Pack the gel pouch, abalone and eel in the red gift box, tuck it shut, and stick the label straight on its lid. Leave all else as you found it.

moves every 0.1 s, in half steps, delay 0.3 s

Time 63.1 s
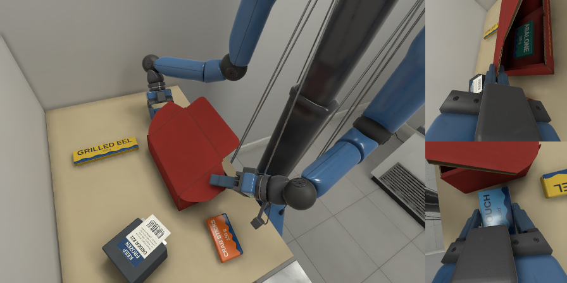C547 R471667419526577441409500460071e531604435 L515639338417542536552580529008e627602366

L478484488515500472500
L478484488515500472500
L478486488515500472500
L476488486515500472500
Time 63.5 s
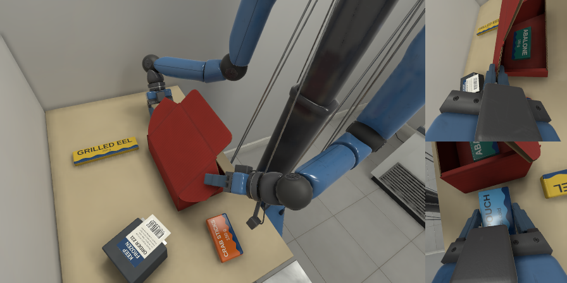C547 R471667419526577441408500460071e531604435 L511634336426553541567564537008e619604359

L476490486515500470500
L474490485515502470500
L474492485515502472500
L474496485515500474500
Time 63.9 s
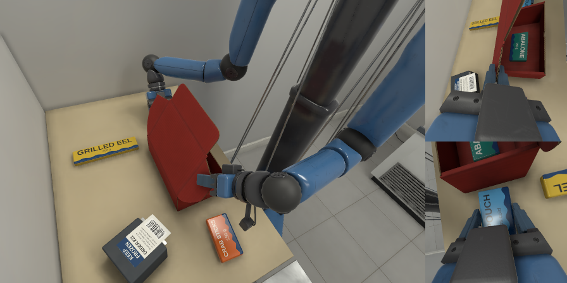C547 R471667419526577441408500460071e531604435 L507631333438562548578544544008e607604351

L476498488515500474500
L480498488514500476500
L483500491512500480500
L485502491509500483500
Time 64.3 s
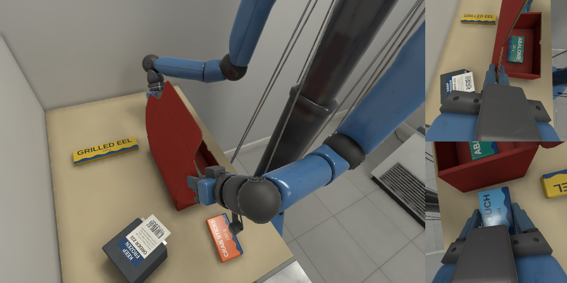C547 R471667419526577441408500460071e531604435 L500628330454568557586519547009e591601340

L489504494506500489500
L494504497505500493500
L498504500503500494500
hold
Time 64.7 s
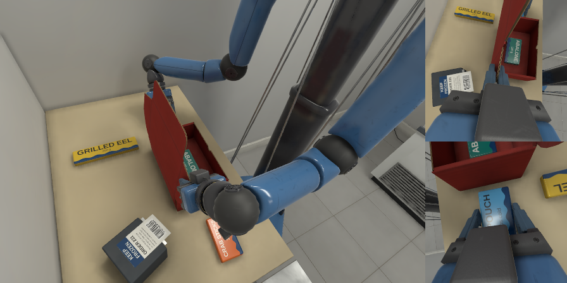C547 R471667419526577441408500460071e531604435 L497627328463569562588505548009e584598335

hold
hold
hold
hold
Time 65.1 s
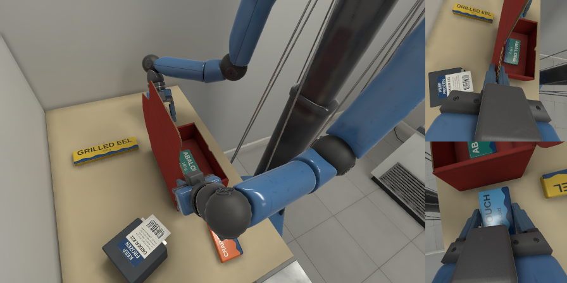C547 R471667419526577441408500460071e531604435 L496627327465570563588500548009e582597334

R498500500
hold
hold
hold
R497476495500508500500
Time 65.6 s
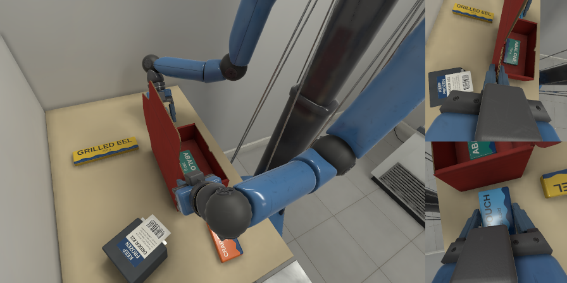C547 R470667419526577441408500460071e531604435 L496627327465570563588500548008e582597334

R494448491498514502500
R496420475497520504500
R506406456498520502500
R533432427500504498500
R562468403501484496500
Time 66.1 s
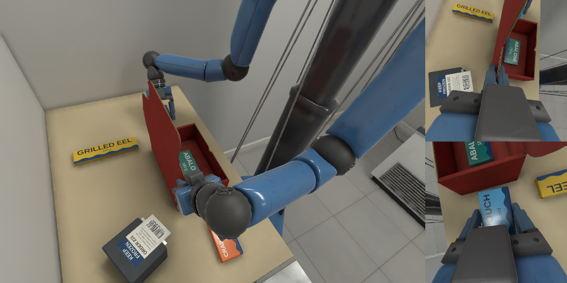C547 R469661419522577440406499465071e533604434 L496627327465570563588500548008e582597334

R577492396501470494500
R581502397501466494500
R576504394501476496500
R566504390498492500500
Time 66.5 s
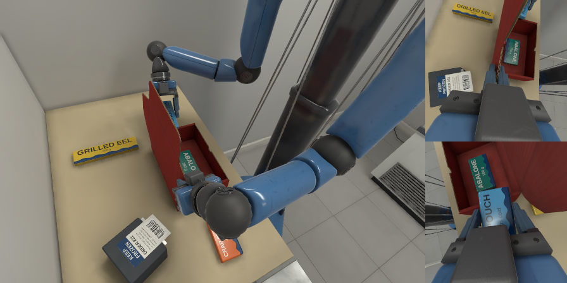C547 R476647404520577440405499468071e544604433 L496627327465570563588500548008e582597334

R562504389498502502500
R559504395498504502500
R549504417498504502500
R534504443498504502500
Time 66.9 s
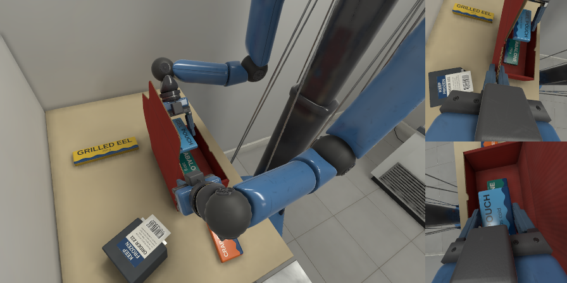C547 R493648380532577445412502452071e550603437 L496627327465570563588500548008e582597334

R515502470
hold
hold
hold
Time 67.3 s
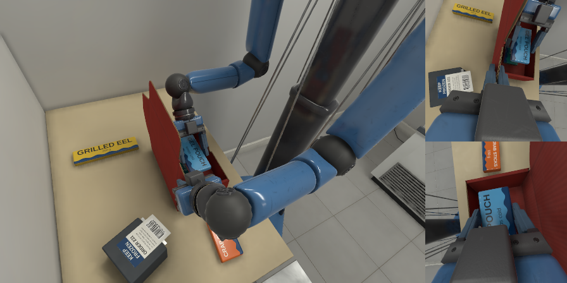C547 R503648362529577443411500455071e551603442 L496627327465569563588500548008e582597334

hold
hold
R498516498
R498534498
R498548500
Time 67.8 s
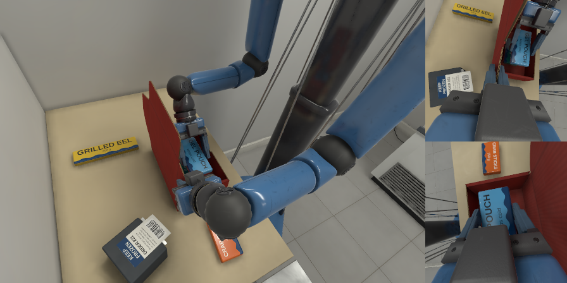C547 R504649361529577443411500455071e551603442 L496627327465570563588500548008e582597334

R496554499
R496550497
R498540498
R500530500
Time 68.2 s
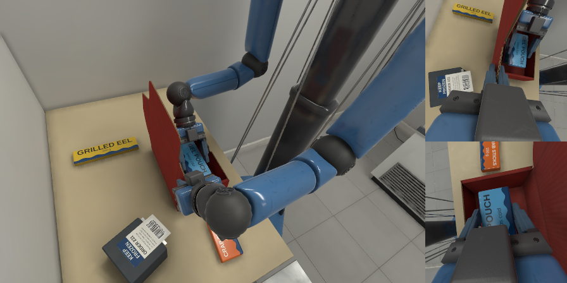C547 R504655361529577443411500455071e550603442 L496627327465570563588500548008e582597334

R498522500500500500518
R498512500
hold
hold
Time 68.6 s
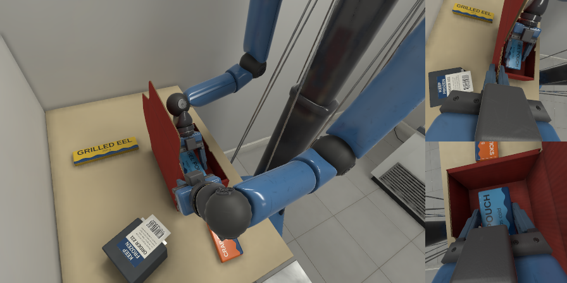C547 R503665361529577443411500455071e548603441 L496627327465570563588500548008e582597334

R500500500
hold
hold
hold
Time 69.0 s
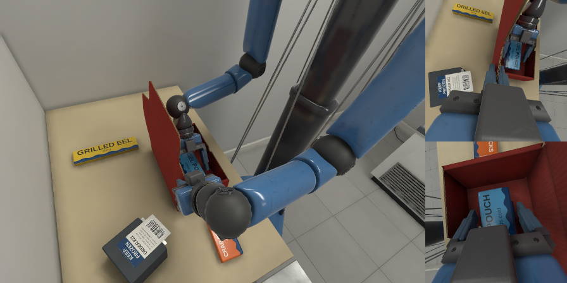C547 R503666361529577443411500455089e548603440 L496627327465570563588500548008e582597334

R500480500
R497456504502500500500
R487440526515502507500
R478436557528506513500
R466450587543508520500
R454468610555510524500
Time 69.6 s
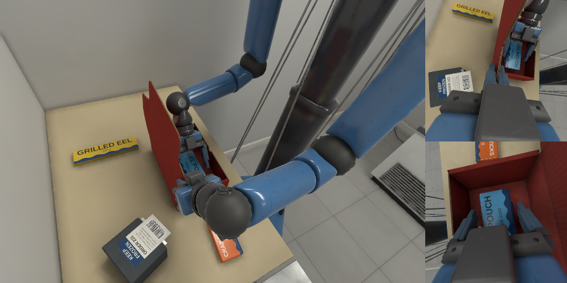C547 R503662361529577443411500455089e549603441 L496627327465570563588500548008e582597334

R450480621561510525500
R450486625563510525500
R448492625561512521500
R448498623556514514500
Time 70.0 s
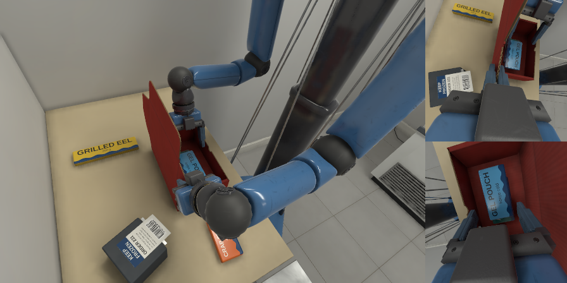C547 R496651379514594468408500460089e553602443 L496627327465570563588500548008e582597334

R449508619550518507500
R447520615541520499493
R443534602524524488500
R440546585506530479500
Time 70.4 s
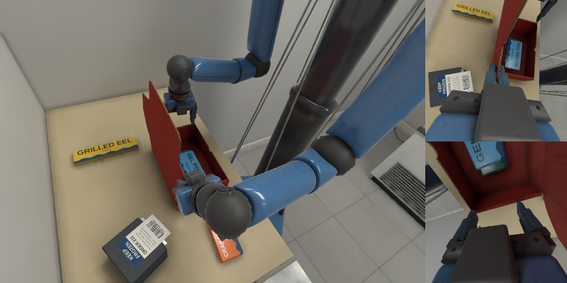C547 R485649406499599510405502469089e552603442 L496627327465570563588500548008e582597334

R427548558486536477500
R410544529471540479500
R399532494458540486500
R399516464452542498500
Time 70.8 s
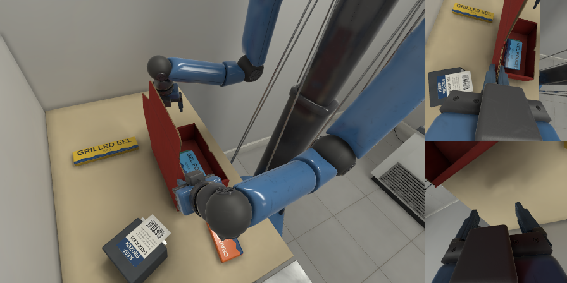C547 R473655428511596527402514489082e543604434 L496627327465570563588500548008e582597334

R403500440453542514500
R408488425459544527500
R415482416467544537500
R425480418475540540500
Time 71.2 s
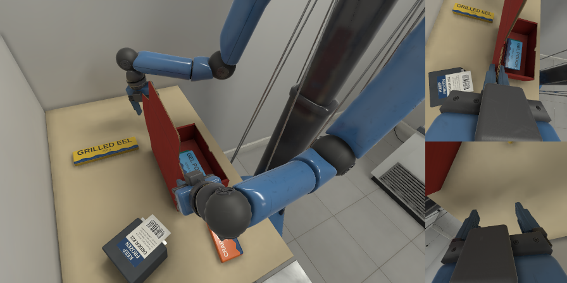C547 R452663428525597492404525513082e518602433 L496627327465570563588500548008e582597334

R444482435482532533500
R463486457490522525500
R482492476495512515500
hold
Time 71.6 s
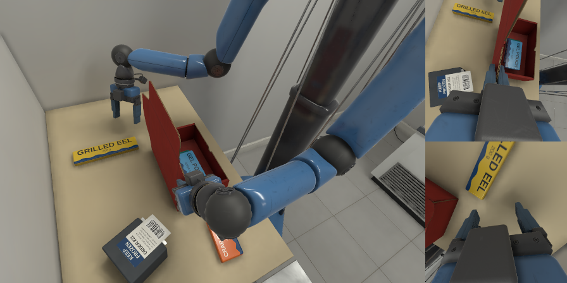C547 R433659411494593464408509539082e517601433 L496627327465570563588500548008e582597334

hold
R500500498
L502506500
L506506503499500506500
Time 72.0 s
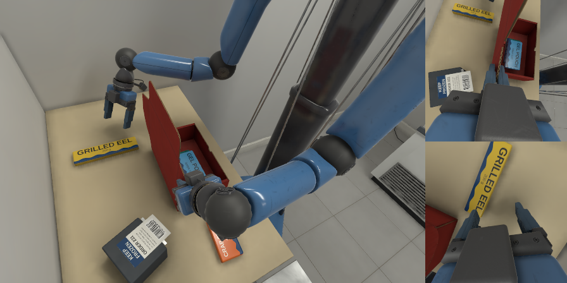C547 R428657406479590461412500548082e520602432 L496627327465570563588500548008e582597334

L511508506496500511500
L521510510491500519500
L528512513487500526500
L534514516484500534500
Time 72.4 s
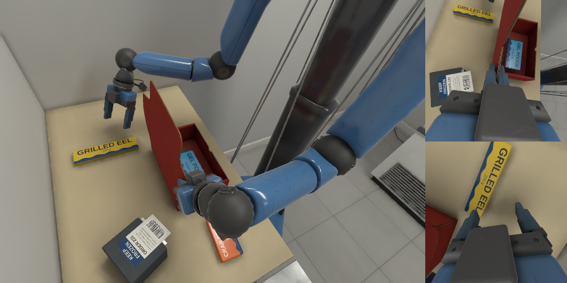C547 R428657406479590461412500548082e520602432 L497627328462569562588505548008e584598336

L535516518483500540500
L535520518481500541500
L536524516481500541500
L534526516481500541500
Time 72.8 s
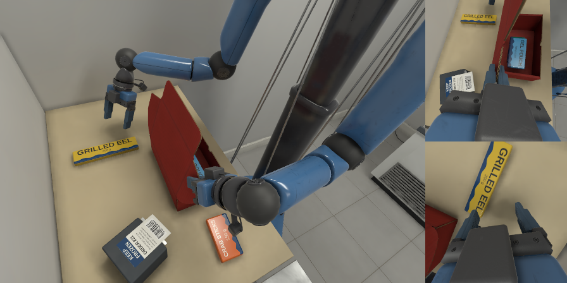C547 R428657406479590461412500548082e520602432 L502629331449566555584527546008e595602342

L532528516480500543500
L528532515478500543500
L526534513479500541500
L520532512484500536500
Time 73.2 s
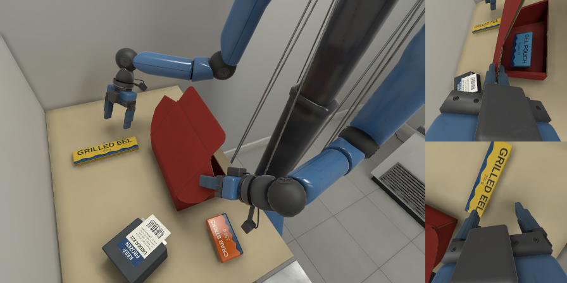C547 R428657406479590461412500548082e520602432 L510633334430555546571558540008e612604354

R498502498500502500500 L517530509485500530500
R498506487500512500500 L513524506488500522500
R498510475502524498500 L510518504493498515500
R499514459502538498500 L506512503497498508500
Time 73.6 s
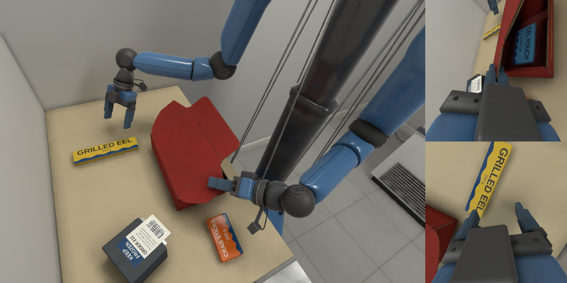C547 R429657406479590461412500548082e520602432 L515639337416538539551581530008e623603364

R499516447502550500500
R500518443500554502500
R499518447498552502500
R499514459498540502500
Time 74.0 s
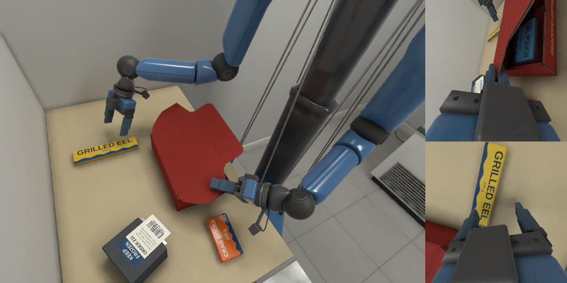C547 R428660399472591468425500567082e523603431 L516642337413532537543587525009e625602366

R499508471498528500500
R498504486498514500500
hold
hold
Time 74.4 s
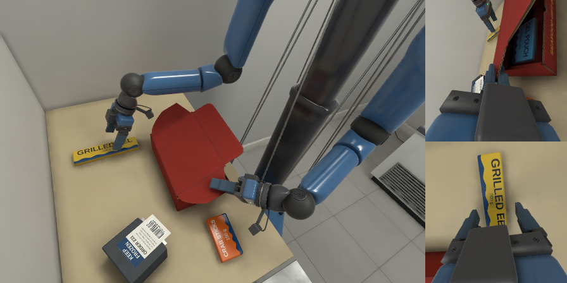C547 R428663389462590479452500588082e525603428 L516642337413533537543586525009e626602366

R500500500500500500500
hold
R498502500
R489514496
R477528492
R470534489500498500500
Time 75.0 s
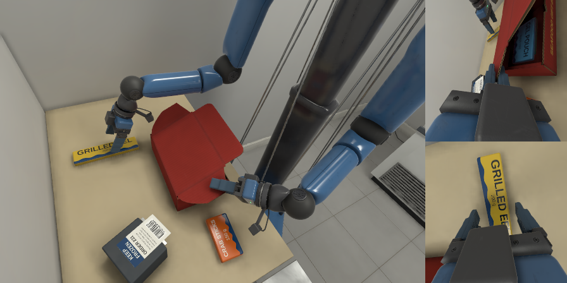C547 R428664387461590480456500590082e525603428 L516642337413533537543586525009e626602366

R470534487500498500472
R477528490
R485520491
R493510495
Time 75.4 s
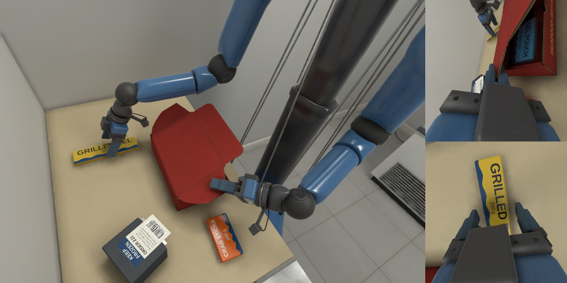C547 R423670386461590480455501589082e520602426 L516642337413533537543586525009e626602366

R496504499
hold
hold
R500502500500500500493
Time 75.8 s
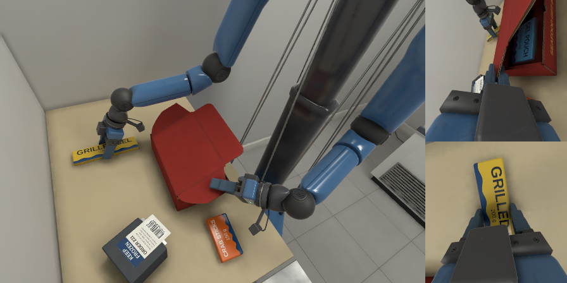C547 R420674384461590480455501589060e515601424 L516642337413533537543586525009e626602366

R500502500500500500504
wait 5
R500482500
R502460502
R503428507
R511406516500498500500
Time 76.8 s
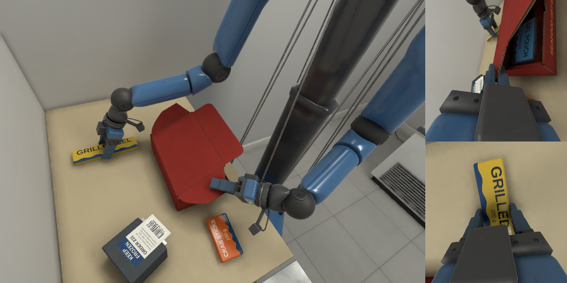C547 R420673384461590480455501589060e515600424 L516642337413533537543586525009e626602366

R527404533500492500500
R540414552500490500500
R549424566500488500500
R557430569500486500500
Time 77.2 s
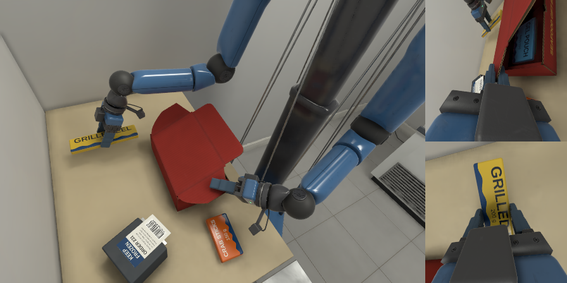C547 R422657387461590479453501589060e519602426 L516642337413533537543586525009e626602366

R561434570500486500500
R561434570500486500500
R563434570500486498500
R563436568502486498500
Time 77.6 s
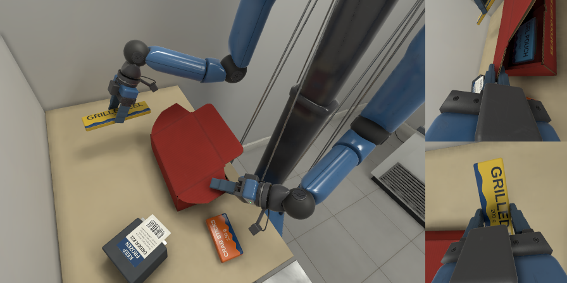C547 R434641401464590475445501584060e530604431 L516642337413533537543586525009e626602366

R562438566502486500500
R558440561500488500500
R545454546500492500500 L500500500502500498500
R529470532500494500500 L498498500505500495500
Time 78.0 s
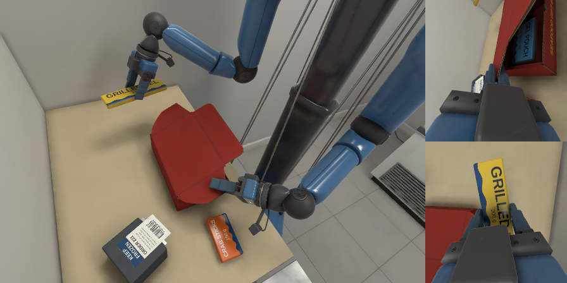C547 R447626416467590472437500577060e540604433 L516642337413533537543586525009e626602366

R516484515 L494494499508500491500
L492492497508498487500
L489488494509498481500
L487484494512500478500
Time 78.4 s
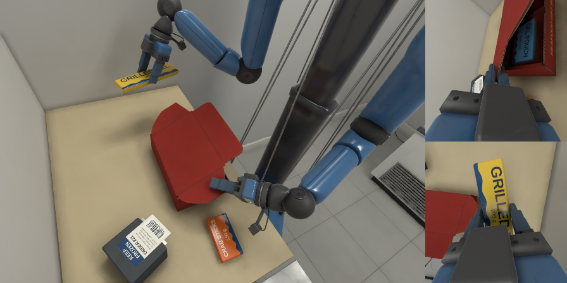C547 R456618425468590470432501573060e544604432 L516641337414535538546585527009e625602366

L483482493512500476500
L481482491513500474500
L479482490513500472500
L479482490513498470500
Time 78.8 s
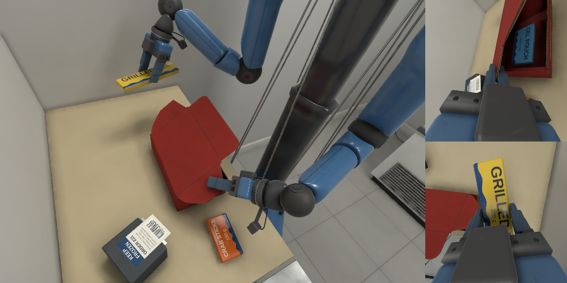C547 R456617425468590470432501573060e544604432 L514638336420544541558575533008e623603363

L477482490515500470500
L477484490515500472500
L476486488513500472500
L476488488513500470500
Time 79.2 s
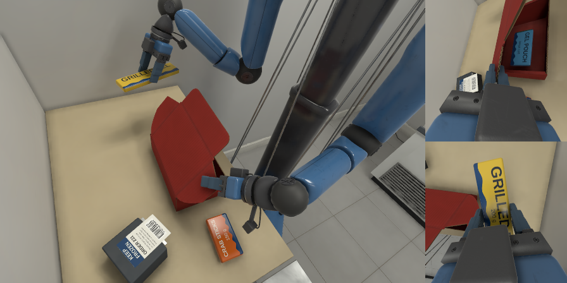C547 R456617425468590470432501573060e544604432 L509634334430555545571557540008e615604357

L474490487515500470500
L474492487515500472500
L474494487515500472500
L474496487513500472500
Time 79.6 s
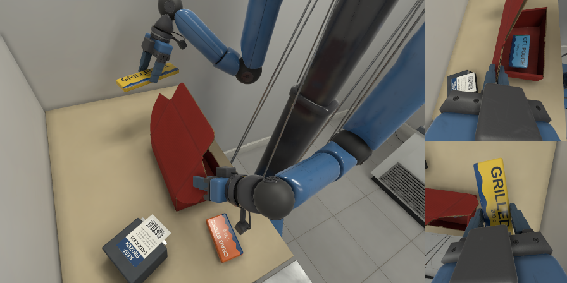C547 R456617425468590470432501573060e544604432 L504630331443564552582536545008e604604348

L476498488513500472500
L478500488512500476500
L481502491510500479500
L485504493509500483500
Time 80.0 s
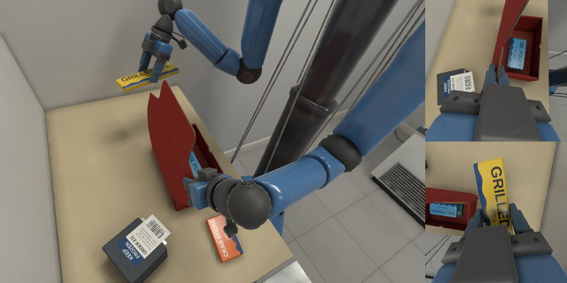C547 R456617425468590470432501573060e544604432 L499628329457569558587514548009e591601340

L491504494506500487500
L494504497506500491500
L498504498
hold
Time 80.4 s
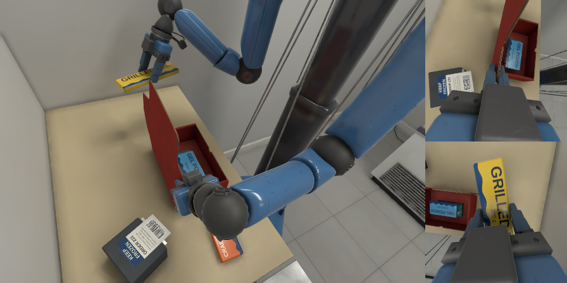C547 R456617425468590470432501573060e544604432 L494627327467570564588497548009e580596333

hold
R496480487493498503500
R491458470486496508500
R489432447478492510500
